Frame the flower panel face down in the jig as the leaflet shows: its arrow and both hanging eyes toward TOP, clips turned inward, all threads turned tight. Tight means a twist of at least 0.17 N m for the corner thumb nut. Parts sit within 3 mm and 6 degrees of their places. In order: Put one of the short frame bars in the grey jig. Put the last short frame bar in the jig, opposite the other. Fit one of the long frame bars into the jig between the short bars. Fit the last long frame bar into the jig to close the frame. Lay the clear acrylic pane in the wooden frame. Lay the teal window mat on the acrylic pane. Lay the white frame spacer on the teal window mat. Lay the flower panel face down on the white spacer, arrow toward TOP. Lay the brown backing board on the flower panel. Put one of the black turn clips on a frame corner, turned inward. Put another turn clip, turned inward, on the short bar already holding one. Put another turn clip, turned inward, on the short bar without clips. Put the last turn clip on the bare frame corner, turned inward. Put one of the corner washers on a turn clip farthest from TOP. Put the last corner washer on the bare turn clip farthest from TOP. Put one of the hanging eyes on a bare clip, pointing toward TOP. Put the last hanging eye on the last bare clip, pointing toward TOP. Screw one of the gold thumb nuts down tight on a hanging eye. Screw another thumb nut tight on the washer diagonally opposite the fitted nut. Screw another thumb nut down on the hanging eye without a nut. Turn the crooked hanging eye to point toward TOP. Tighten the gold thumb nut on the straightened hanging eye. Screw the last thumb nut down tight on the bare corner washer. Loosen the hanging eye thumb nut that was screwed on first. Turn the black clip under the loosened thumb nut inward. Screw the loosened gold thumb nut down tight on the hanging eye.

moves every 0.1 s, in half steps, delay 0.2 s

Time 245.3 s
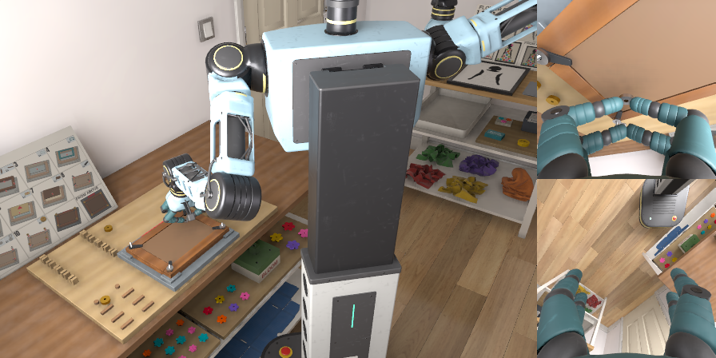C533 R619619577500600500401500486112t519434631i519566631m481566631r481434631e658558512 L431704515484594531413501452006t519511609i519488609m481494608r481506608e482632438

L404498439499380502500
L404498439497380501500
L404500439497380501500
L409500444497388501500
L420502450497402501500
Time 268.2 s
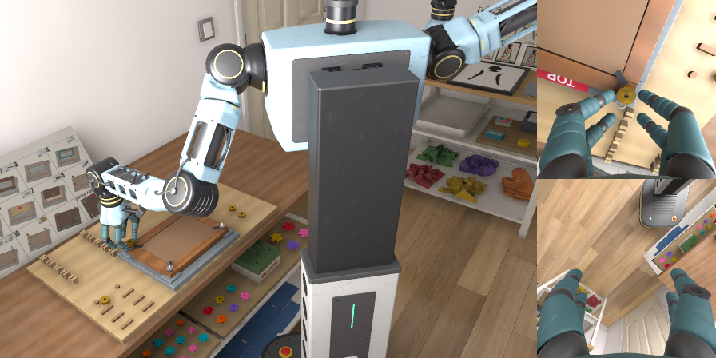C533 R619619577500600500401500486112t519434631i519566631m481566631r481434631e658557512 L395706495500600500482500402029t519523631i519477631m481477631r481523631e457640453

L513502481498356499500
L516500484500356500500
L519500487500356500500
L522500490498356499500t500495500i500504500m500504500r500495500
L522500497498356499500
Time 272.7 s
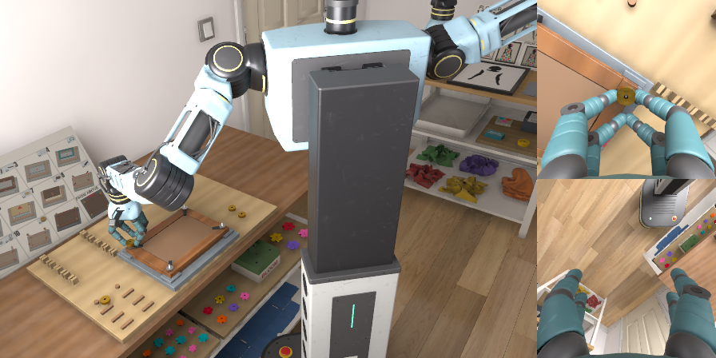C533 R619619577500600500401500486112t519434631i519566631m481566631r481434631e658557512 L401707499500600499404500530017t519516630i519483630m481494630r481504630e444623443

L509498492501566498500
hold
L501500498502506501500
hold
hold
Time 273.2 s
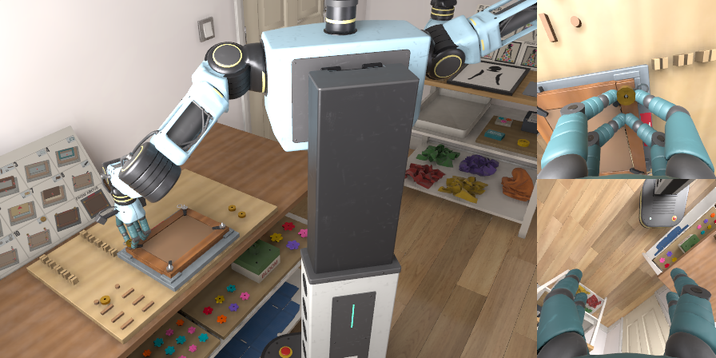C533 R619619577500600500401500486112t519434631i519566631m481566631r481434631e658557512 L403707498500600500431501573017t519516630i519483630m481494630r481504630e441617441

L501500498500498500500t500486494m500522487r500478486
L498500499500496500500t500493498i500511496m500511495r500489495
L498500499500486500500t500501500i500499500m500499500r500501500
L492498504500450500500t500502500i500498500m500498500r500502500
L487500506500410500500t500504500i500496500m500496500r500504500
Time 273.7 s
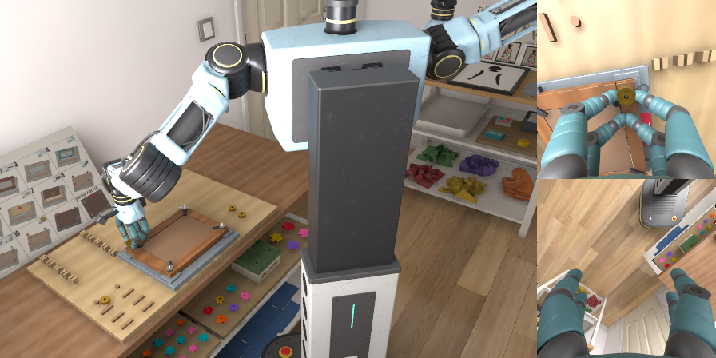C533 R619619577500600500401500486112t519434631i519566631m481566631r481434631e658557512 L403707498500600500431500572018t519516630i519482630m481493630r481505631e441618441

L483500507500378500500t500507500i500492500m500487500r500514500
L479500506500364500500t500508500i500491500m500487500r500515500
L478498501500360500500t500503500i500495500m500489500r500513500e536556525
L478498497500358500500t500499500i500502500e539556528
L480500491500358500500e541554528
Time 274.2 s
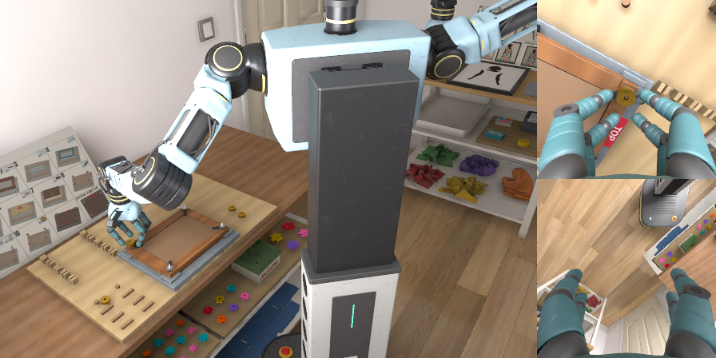C533 R619619577500600500401500486112t519434631i519566631m481566631r481434631e658557512 L399706499500600500400500505035t519525630i519474630m481481631r481518631e445625443

L483500488500358500500e539550530
L485500482500360500500e538546532
L489500482498360499500e539544534
L492500479498360499500e542542537
L497500478497358501500
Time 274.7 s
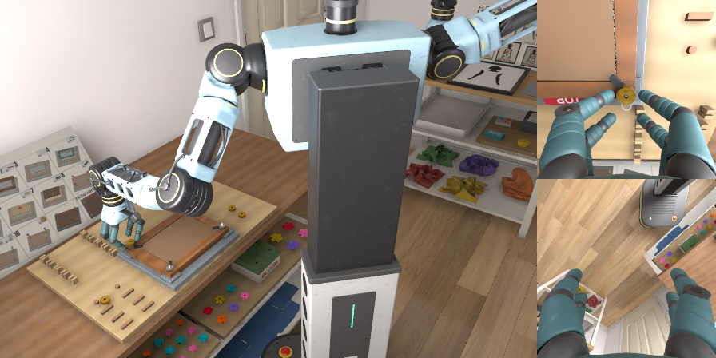C533 R619619577500600500401500486112t519434631i519566631m481566631r481434631e658557512 L395706497500600501448501415030t519523630i519477630m481478631r481523631e454636450

L502500475497358501500
L508500477499358502500
L511500480500360500500
L516500484500360500500
L517500487498360499500
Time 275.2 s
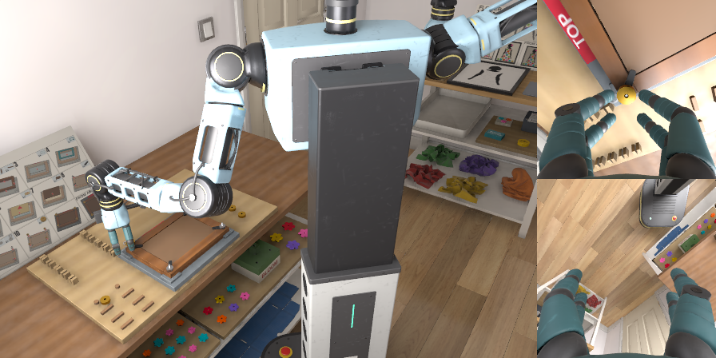C533 R619619577500600500401500486112t519434631i519566631m481566631r481434631e658557512 L395706492500600500551500414030t519523630i519477630m481477631r481523631e463645458

L520502490498358499500
L521502494498358499500
L523500499500358500500t500496500i500504500m500504500r500495500
L522500505500360500500
L520500509498360499500m500504500
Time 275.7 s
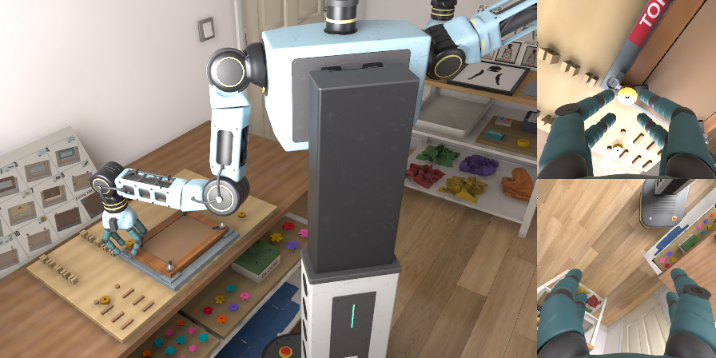C533 R619619577500600500401500486112t519434631i519566631m481566631r481434631e658557512 L400706490500600501599500514029t519522630i519477630m481478631r481522631e474652474

L516500514498360499500t500501500i500503500m500504500r500495500
L513500517498358499500i500503500m500504500r500495500
L510500520498358499500i500503500m500504500r500495500
L506500521498358499500i500499500m500504500r500495500
L501498523498360499500t500501500m500504500r500495500
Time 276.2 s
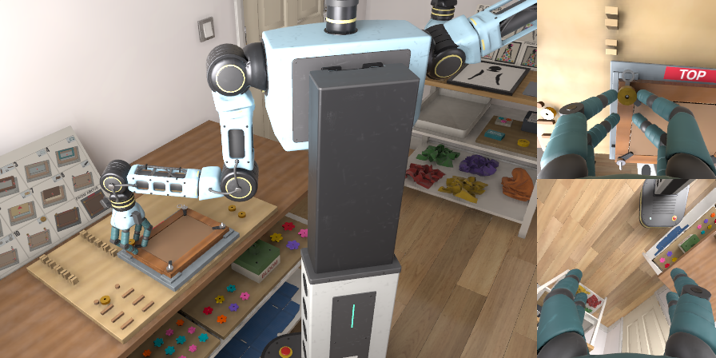C533 R619619577500600500401500486112t519434631i519566631m481566631r481434631e658557512 L404706492500600501545499589024t519521631i519481631m481484631r481515631e479654490

L495498522497368501500i500498500m500504500r500495500
L495498515497406501500m500504500r500495500
Lm500504500r500495500
Lt500501500m500504500r500495500
Lm500504500
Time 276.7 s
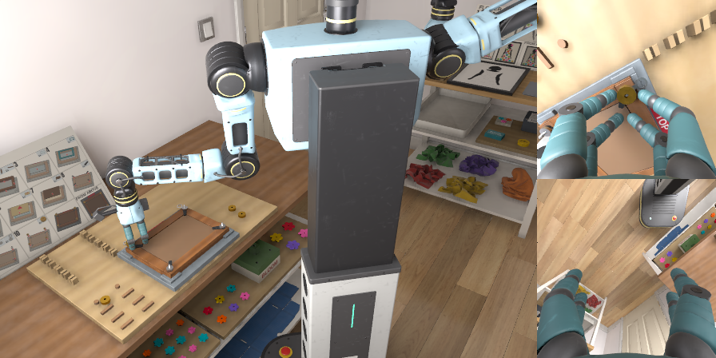C533 R619619578500600500401500486112t519434631i519566631m481566631r481434631e658557512 L404706497500600500456500590026t519522631i519480631m481489631r481508631e479651509

L497500497500500500500m500504500
Lm500505500
Lt500495499i500508498m500508496r500490495
Lt500496500i500504500m500504499r500498499
L502500494500526500500i500499501m500503500
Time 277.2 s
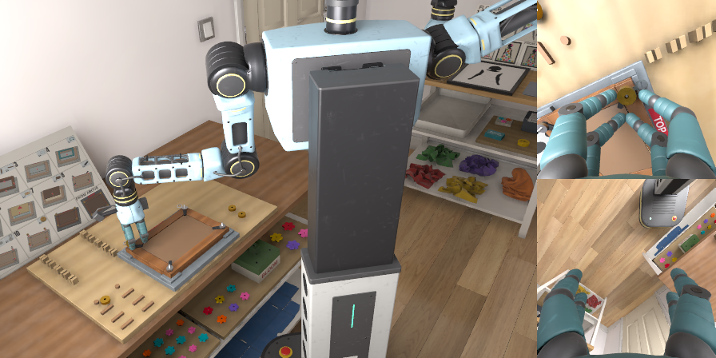C533 R619619578500600500401500486112t519434631i519566631m481566631r481434631e658557512 L404706497500600500453500588027t519523631i519480631m481493632r481506632e478651510

L502500488500572500500t500501501i500499501m500502500
L503500480500614500500t500495498i500511496m500511494r500488494
L500500475500634500500t500488496i500521492m500520489r500479489
L496500475501640498500t500485494i500525488m500525484r500474484
L490500478503642499500i500522489m500524485
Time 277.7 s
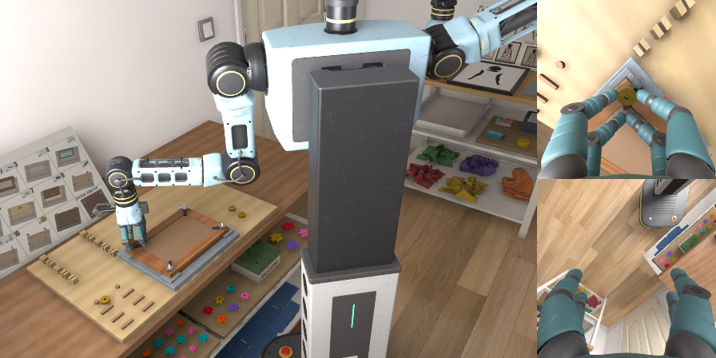C533 R619619578500600500401500486112t519434631i519566631m481566631r481434631e658557512 L404706495500600499496501600020t519519630i519483631m481494631r481505631e479652505

L488500479503642499500t499485494i500523489m500525485r500474484
L485500482502642501500
L482500485502642501500
L478500491502642501500
L477500494502640501500
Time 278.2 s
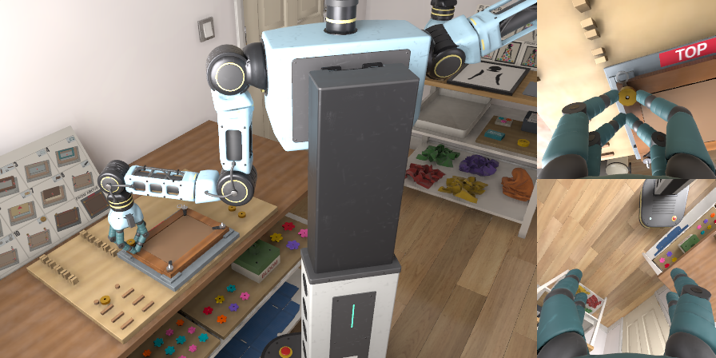C533 R619619578500600500401500486112t519434631i519566631m481566631r481434631e658557512 L402706491500600499586500552017t518518630i519485630m481494631r481504631e478654485

L477498499500640500500
L478498503500640500500
L480500508501642498500
L481500513501642498500
L486500516503642499500
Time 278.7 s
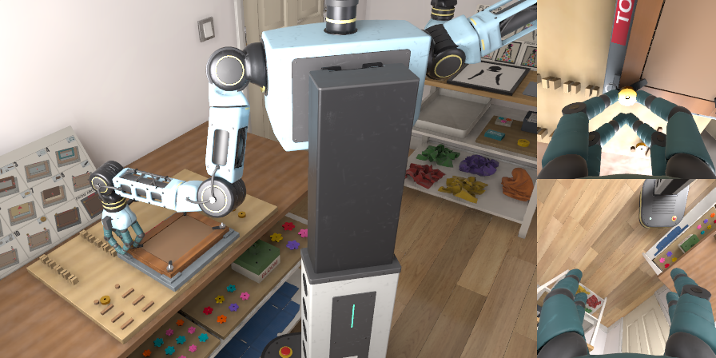C533 R619619577500600500401500486112t519434631i519566631m481566631r481434631e658557512 L397706490499600499587500450017t518518630i519484630m481494631r481504631e470650467

L490500518502642501500
L494498519502642501500
L497498520500642500500
L502500520501642498500
L506500519501642498500
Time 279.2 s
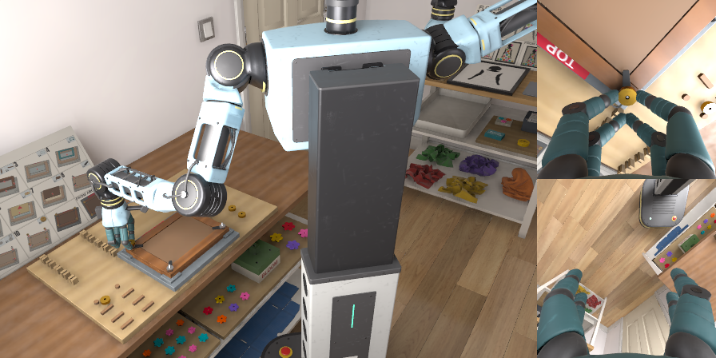C533 R619619577500600500401500486112t519434631i519566631m481566631r481434631e658557512 L395706495499600500497500400017t518518630i519484630m481494631r481504631e460642455

L510500516503642499500e459458470
L513498513502642501500e465456472
L516498509502642501500e465454472
L517500506500642500500e463448473
L520500503500642500500e464446475
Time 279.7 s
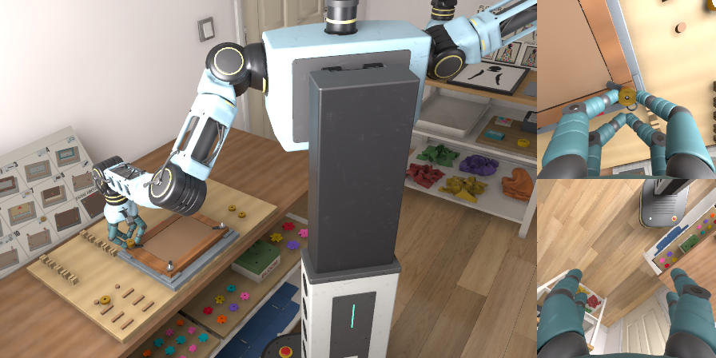C533 R619619577500600500401500486112t519434631i519566631m481566631r481434631e658557512 L398706498500600500411500455017t518518630i519484630m481494631r481504631e451633447

L520500496500642500500e465444478
L520500492502642501500e466442480
L515500492503616499500e473454485
L508500494501570498500t501486495i499523489
Li499523489
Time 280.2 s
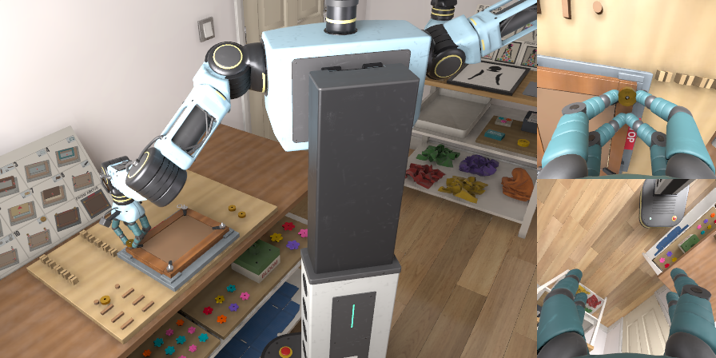C533 R619619577500600500401500486112t519434631i519566631m481566631r481434631e658557512 L402707498500600500417500556017t518518630i519484630m481494631r481504631e443621442

Li499523489
Li499523489
Li499523489
Li499523489
Lt500489496i499518492m500519489r500480489
L499500502502498501500t500496499i500506498m500507497r500493497
L497500501502488501500t500501500i500499500m500499500r500501500
L492500506500450500500t500503500i500497500m500497500r500503500
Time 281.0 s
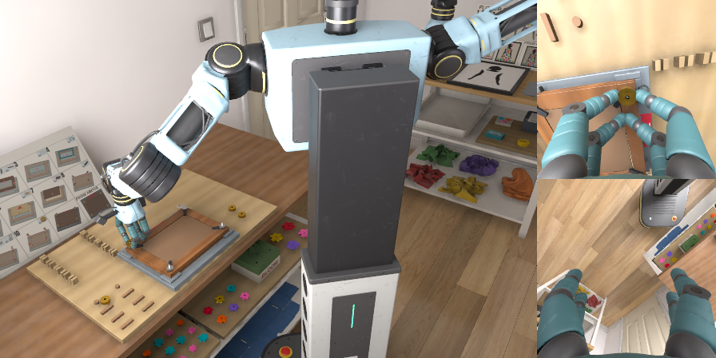C533 R619619577500600500401500486112t519434631i519566631m481566631r481434631e658557512 L403707497500600500430500572017t519518630i519484630m481494631r481504631e441617441

L487500508500406500500t500505500i500496500m500495500r500505500
L482500509500374500500t500509500i500493500m500485499r500516499
L479500506500360500500t499506501i500493500m500486500r500515500e535556522
L478500501500356500500t499500501i500496500e538558525
L478500497500356500500t499496501i500501500e539556530
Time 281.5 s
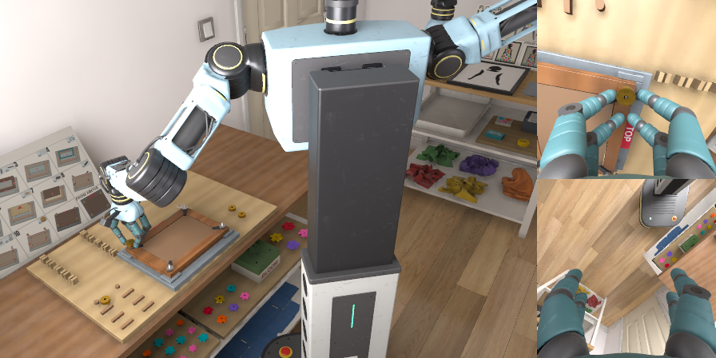C533 R619619577500600500401500486112t519434631i519566631m481566631r481434631e658557512 L400706499500600500403500523032t519525630i519477631m481485631r481515631e445625444

L480500491500356500500e539552530
L482498485498356499500e538550532
L485500480498356499500
L490500480498356499500
L494500479499356502500
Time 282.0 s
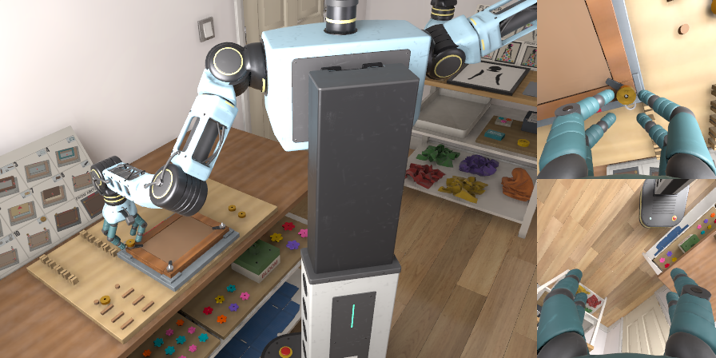C533 R619619577500600500401500486112t519434631i519566631m481566631r481434631e658557512 L396706498500600501427501432030t518523631i519477631m481477631r481523631e452634449

L499500477499354502500
L504500476500354500500
L508500477498356499500e549540550
L513500481498356499500
L518500485498356499500
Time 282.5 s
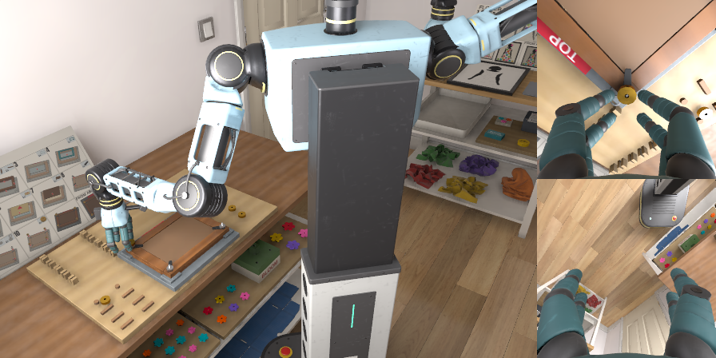C533 R619619577500600500401500486112t519434631i519566631m481566631r481434631e658557512 L395706493500600501528501404029t518522631i519477631m481477631r481523631e461643456

L521500488500356500500
L521500492500356500500t500495500i500504501m500505500r500494500
L522500497497356501500
L523500501498356499500t500495500i500504500m500505500r500494500
L521500507498356499500t501500500i500506500m500505500r500494500
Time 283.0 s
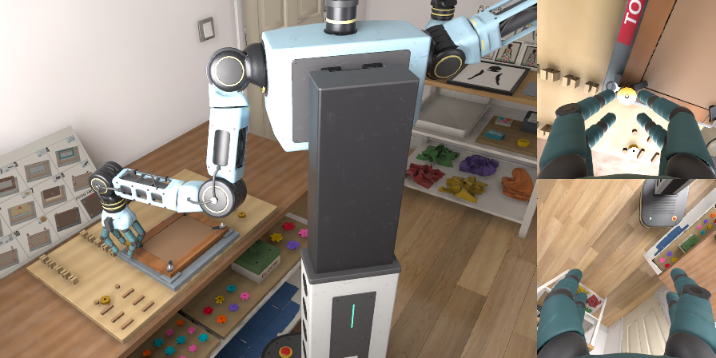C533 R619619577500600500401500486112t519434631i519566631m481566631r481434631e658557512 L399706490500600501598500481027t518521631i519478631m481478631r481522631e472651469

L519500513498356499500i500501500m500505500r500494500
L513500517498354499500m500505500r500494500
L510500520498354499500m500505500r500494500
L508500521498356499500m500505500r500494500
L504500520498364499500m500505500r500494500
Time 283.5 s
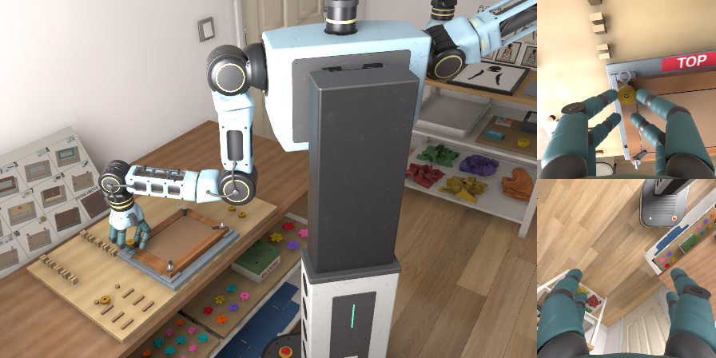C533 R619619577500600500401500486112t519434631i519566631m481566631r481434631e658557512 L403706491500600501562499579022t519519631i519481632m481486631r481512631e479654488

L499498515497404501500t499499500m500505500r500495500
L497498508m500505500
Lt500497499i500505498m500504498r500495498
L498500499500498500500t500491496i500516494m500513493r500486492
Lt500485494i500525489m500521487r500478486
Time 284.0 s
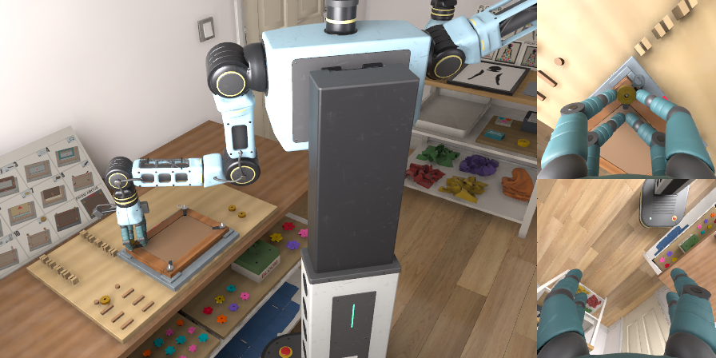C533 R619619578500600500401500486112t519434631i519566631m481566631r481434631e658557512 L404706496500600500480500598022t518519631i519480632m481492632r481506632e480652505

L499500497500508500500t500484494i500527488m500523486r500476485
L499498489500550500500t500485494i500526488
L497498482500596500500
L495498477500632500500
L491498476502644501500
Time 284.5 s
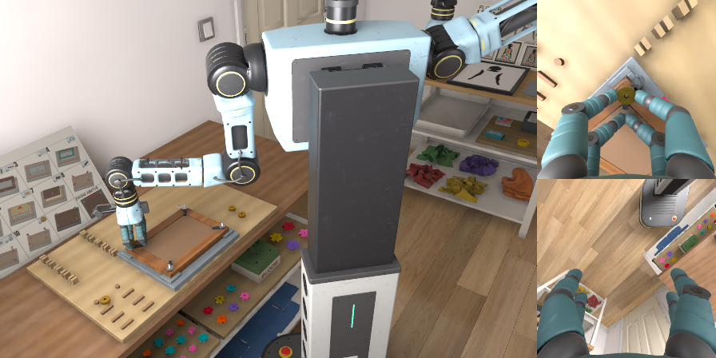C533 R619619578500600500401500486112t519434631i519566631m481566631r481434631e658557512 L404706495500600500488500599017t519517630i519483631m481494630r481504630e480653504

L486498479502646501500
L483500482502646501500
L479500487502646501500
L476500490503646499500
L474498496503646499500
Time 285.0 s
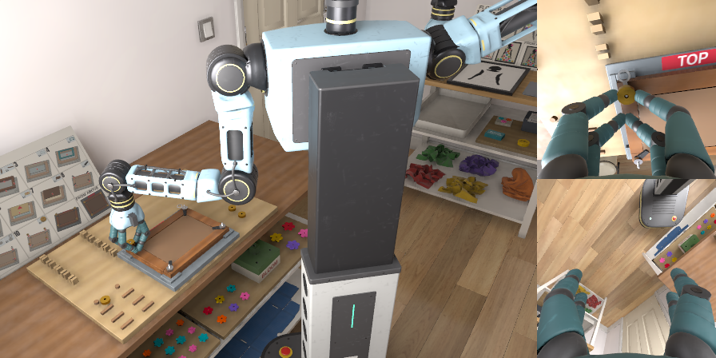C533 R619619577500600500401500486112t519434631i519566631m481566631r481434631e658557512 L402706491500600499579501561017t519517630i519483631m481494630r481504630e478654485

L475498500503646499500
L477498505502646501500
L480500510502646501500
L482498515502646501500
L485498518501646498500
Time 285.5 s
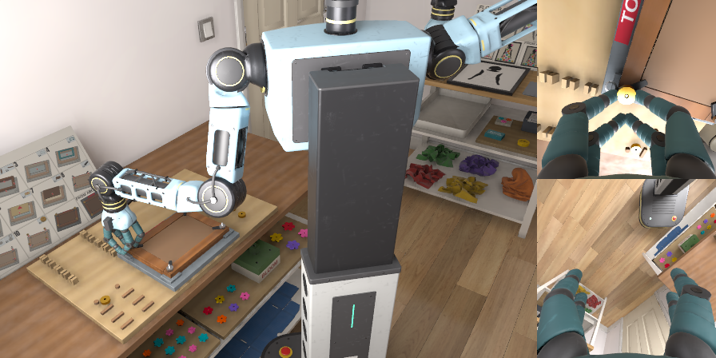C533 R619619577500600500401500486112t519434631i519566631m481566631r481434631e658557512 L397706490500600499590500456017t519517630i519483631m481494630r481504630e470650467

L491498520501646498500
L495500522501646498500
L501500522502646501500
L506498521503646499500
L511498518503646499500
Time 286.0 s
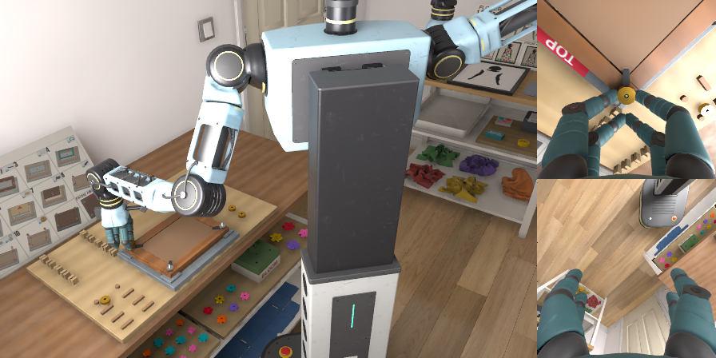C533 R619619577500600500401500486112t519434631i519566631m481566631r481434631e658557512 L395707495500600499490499400017t519517630i519483631m481494630r481504630e457639453

L513498517501646498500e461456470
L519498513500646500500
L520498509502646501500
L522500503502646501500
L522500499500646500500
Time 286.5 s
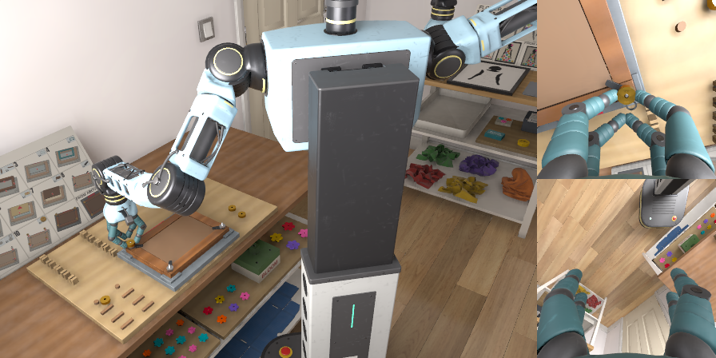C533 R619619577500600500401500486112t519434631i519566631m481566631r481434631e658557512 L397707499500600500411500454017t519517630i519483631m481494630r481504630e450632447

L521498492500646500500e466444480
L518498489501638498500
L511500491501596498500
L506500496500550500500
hold
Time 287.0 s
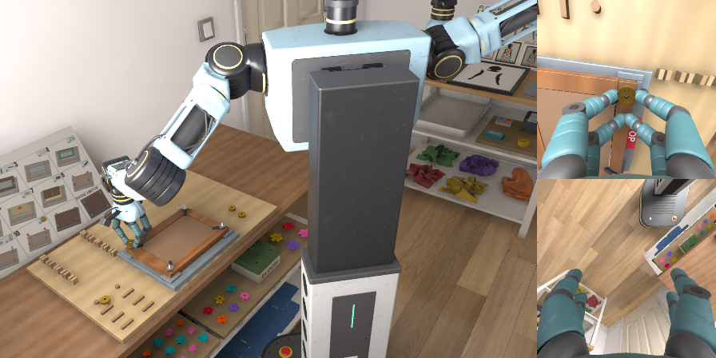C533 R619619577500600500401500486112t519434631i519566631m481566631r481434631e658557512 L402707498500600500418500558017t519517630i519483631m481494630r481504630e442619442

hold
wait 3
L497498501
hold
hold
hold
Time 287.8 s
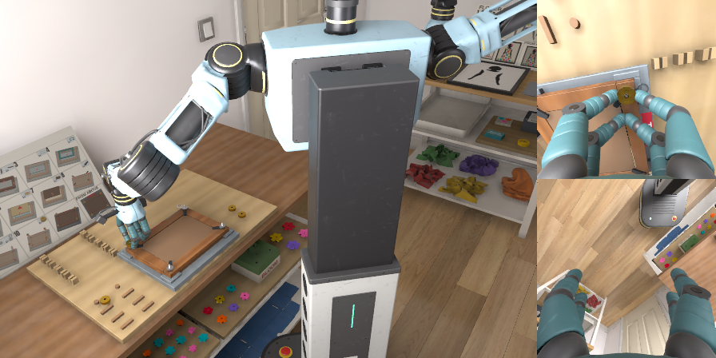C533 R619619577500600500401500486112t519434631i519566631m481566631r481434631e658557512 L403707498500600500433500574017t519517630i519483631m481494630r481504630e440617441

L499500502502498501500t500493498i500513495m500512494r500488494
L497500503502488501500t500500499i500501500m500501500r500501500
L492498506500452500500t500502500i500498500m500498500r500502500
L487498508500412500500t500504500i500497500m500496500r500504500
L482500509500380500500t500508501i500494500m500487500r500512500
L481500506500366500500t500508501i500494499m500487500r500516500e535556520
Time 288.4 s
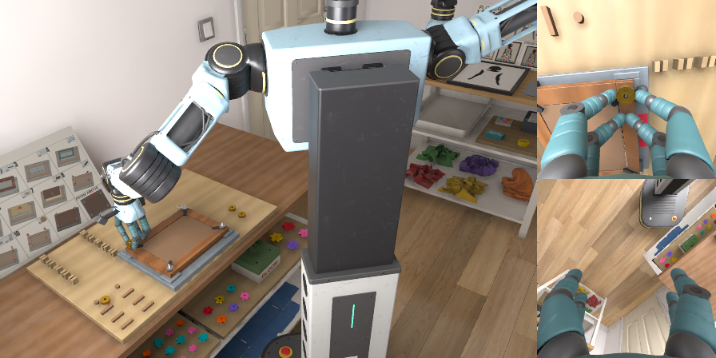C533 R619619577500600500401500486112t519434631i519566631m481566631r481434631e658557512 L402706498500600500422500562022t519518630i519480631m481492631r481506631e441618442

L481500500500362500500t500503500i500496499m500489500
L480500497500362500500t500498500i500501500
L480500491500362500500
L483500488500362500500
L484500484500360500500e541548530
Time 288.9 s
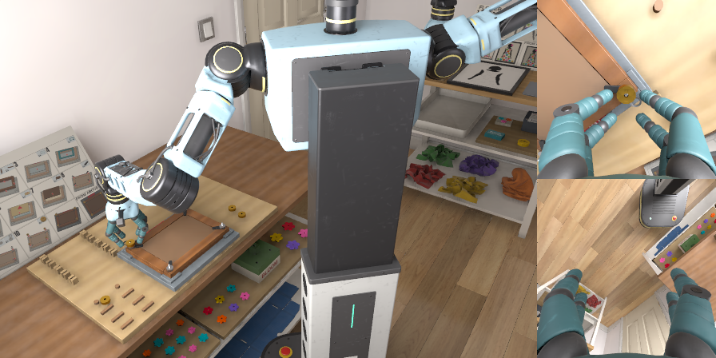C533 R619619577500600500401500486112t519434631i519566631m481566631r481434631e658557512 L398706499500600500406500467032t519524631i519475631m481478631r481522631e448629446

L487500481500362500500i500501500e542548533
L492500480500362500500e543546535
L497500478498362499500e543542535
L501500477498362499500e544540540
L505500478497362501500
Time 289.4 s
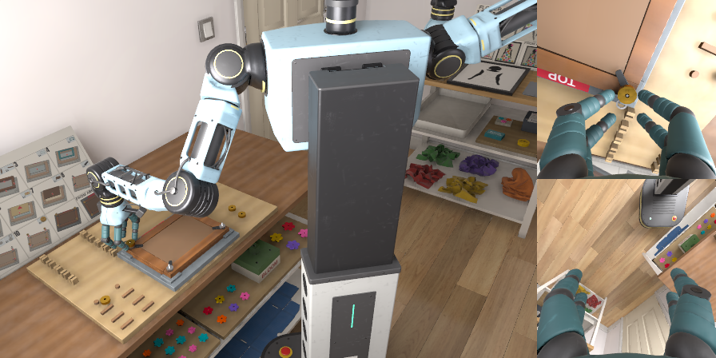C533 R619619577500600500401500486112t519434631i519566631m481566631r481434631e658557512 L395706495500600501492501400029t519522631i519477631m481477631r481523631e458641454

L509500480497362501500
L513500481499362502500
L516500484500362500500
L519500487500360500500
L521500494498360499500
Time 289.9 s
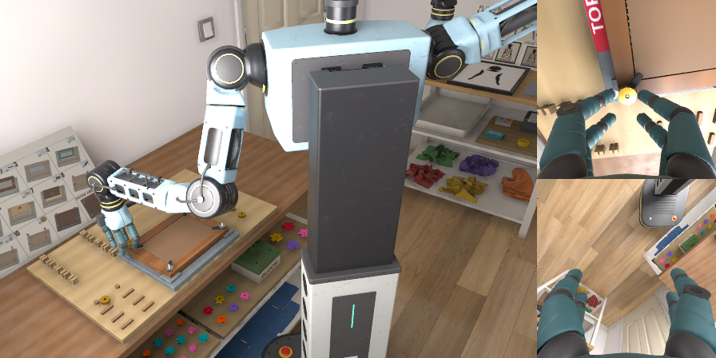C533 R619619577500600500401500486112t519434631i519566631m481566631r481434631e658557512 L396706491500600500576500435029t519522631i519477631m481477631r481523631e466647462

L522500499498362499500t500496500i500505500m500504500r500495500
L522500503498362499500
L521500507500362500500t500496500i500505500m500504500r500495500
L520500511500362500500t500501500i500505500m500504500r500495500
L516500516498362499500i500500499m500504500r500495500
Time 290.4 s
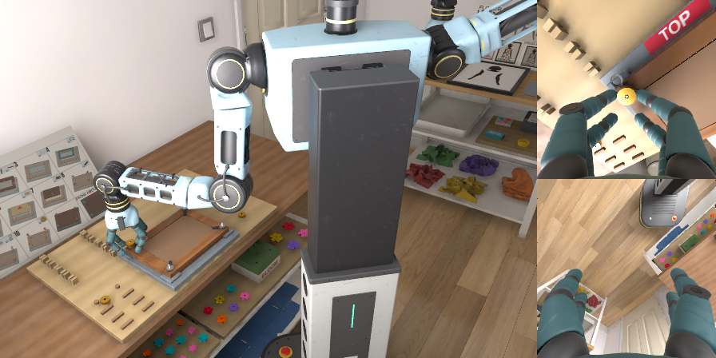C533 R619619577500600500401500486112t519434631i519566631m481566631r481434631e658557512 L401706490500600500594500535023t519519631i519480631m481480631r481519631e475653476

L511500518498362499500m500504500r500495500
L508500520498362499500i500500499m500504500r500495500
L503500522498362499500m500504500r500495500
L499498521498370499500i500499500m500504500r500495500
L497498514498408499500m500504500r500495500
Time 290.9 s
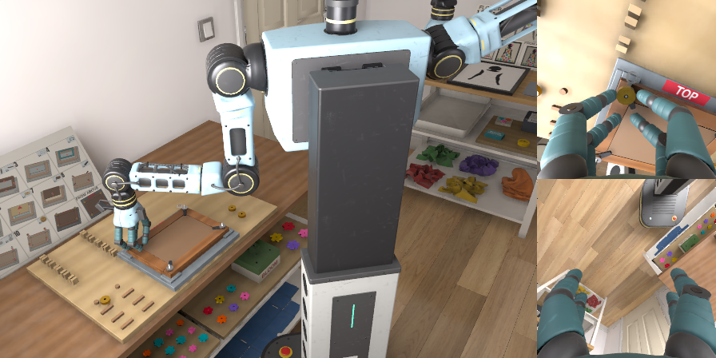C533 R619619578500600500401500486112t519434631i519566631m481566631r481434631e658557512 L404706494500600501516499599024t519521631i519480631m481486631r481512631e480654496

Lm500504500r500495500
L496500501497486501500m500504500r500495500
Lm500504500
Lm500504500r500498500
Lm500505500
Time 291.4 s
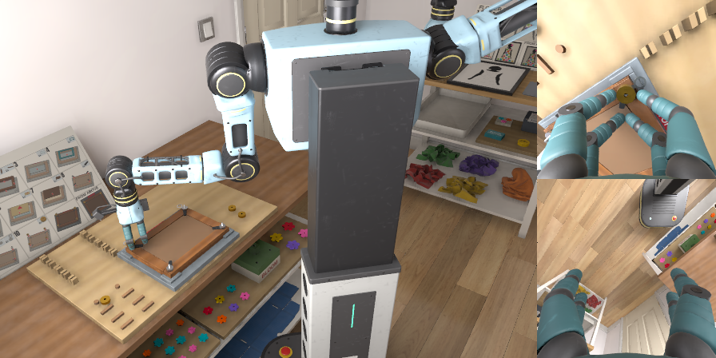C533 R619619578500600500401500486112t519434631i519566631m481566631r481434631e658557512 L404706496500600500466500594025t519521631i519479631m481491631r481506631e479652508

L499498496500516500500t500493498i500510497m500510495r500489494
L501498492500544500500t500496500i500504500m500504499r500498499
L502500488500568500500t500497501i500499501m500503500
L501500485502580501500t500497499i500508498m500509496r500490496
L499500483502584501500t500490496i500520492m500520489r500480489
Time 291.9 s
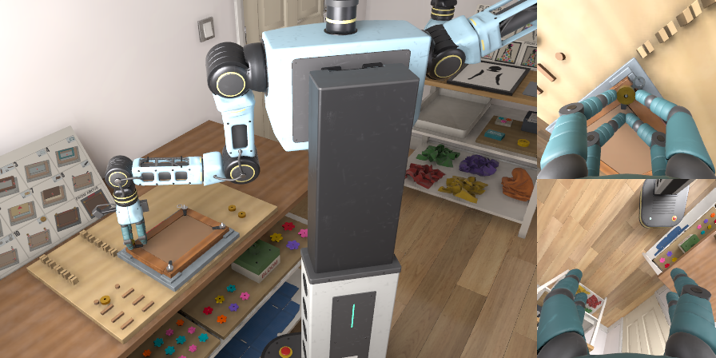C533 R619619578500600500401500486112t519434631i519566631m481566631r481434631e658557512 L404706496500600499480501598022t519518631i519480631m481493631r481506631e479652506

L497500482502584501500t500484492i500530485m500528481r500471481
L497500484500584500500t500484493i500527486
L494498485500582500500t500483493i500527487m500528482r500471481
L492498487500582500500
L492498487501584498500
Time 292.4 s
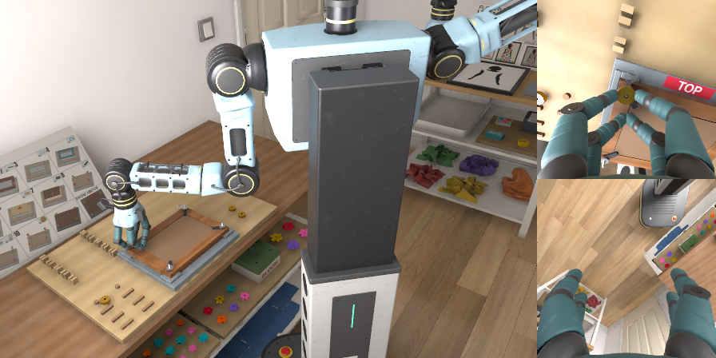C533 R619619577500600500401500486112t519434631i519566631m481566631r481434631e658557512 L404706493500600499542501591017t519516630i519483630m481495631r481505631e480654495

L489500488503584499500
L489500490503584499500
L489500490502584501500
L486498491502584501500
L485498493500582500500
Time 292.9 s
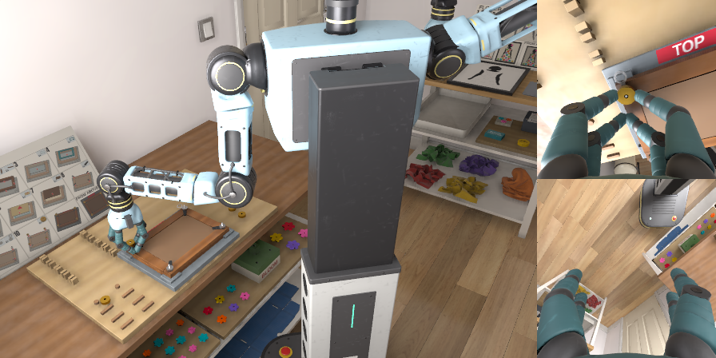C533 R619619577500600500401500486112t519434631i519566631m481566631r481434631e658557512 L402706490500600500588500548017t519516630i519483630m481495631r481504631e477654483

L485498495500582500500
L486498497500582500500
L485498499502584501500
L485498501502584501500
L486498504502584501500
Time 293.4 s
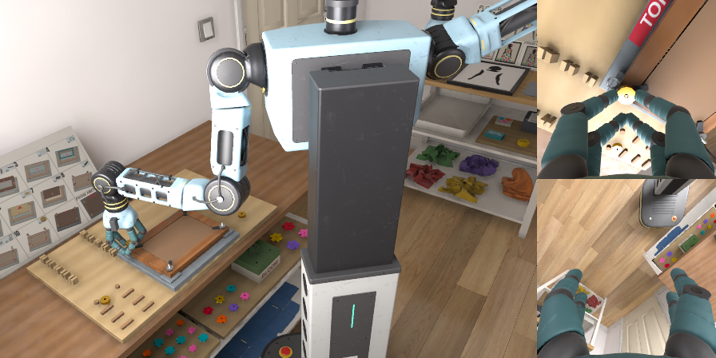C533 R619619578500600500401500486112t519434631i519566631m481566631r481434631e658557512 L399706490500600499599500487017t519516630i519483630m481495631r481504631e473652472

L486498504501584498500
L487498506501582498500
L489498507500582500500
L489498509502582501500
L491498509502584501500
